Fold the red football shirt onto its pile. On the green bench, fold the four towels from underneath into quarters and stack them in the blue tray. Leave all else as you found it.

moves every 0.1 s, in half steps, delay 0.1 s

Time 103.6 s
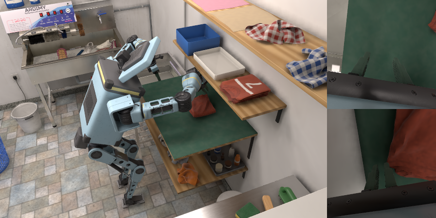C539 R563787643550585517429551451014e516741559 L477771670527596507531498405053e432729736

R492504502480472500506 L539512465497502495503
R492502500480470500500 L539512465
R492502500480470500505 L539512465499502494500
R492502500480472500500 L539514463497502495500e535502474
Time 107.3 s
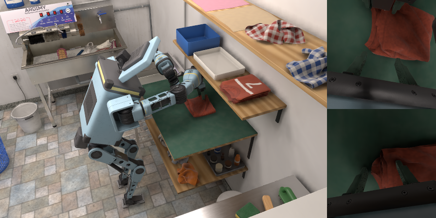C539 R553799643517598491530486406066e510742579 L520785630543590497525484405066e467737703

R500504500
R500502500500500502496
R500502498498500500500
R501502496498500498492
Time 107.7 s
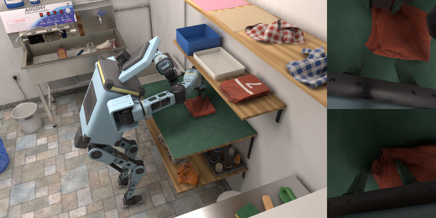C539 R553800643514599490530486406062e509743581 L520785630543590496525484405066e467737703

R503502495498500498500
R503502493498500498495
R503502493
R503502493498500498495
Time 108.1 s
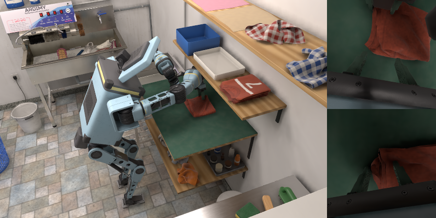C539 R554800642515598489530485406053e509743581 L520785630543590496525484405066e467737703

R505502493496500499500
R503502493496500499495
R503502493
R503502493498502500495
